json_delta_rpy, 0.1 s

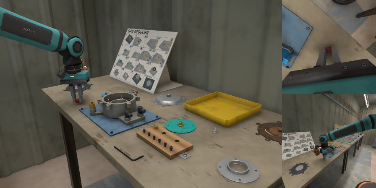R 641 123 22, 0 0 -100, -67 74 0, 17. Base. Camera 194 -791 383, 62 70 -34, 74 -68 -5

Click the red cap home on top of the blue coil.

{"arm": {"position": {"x": 10.0, "y": -16.9, "z": 9.5}, "grip": 0.00}}
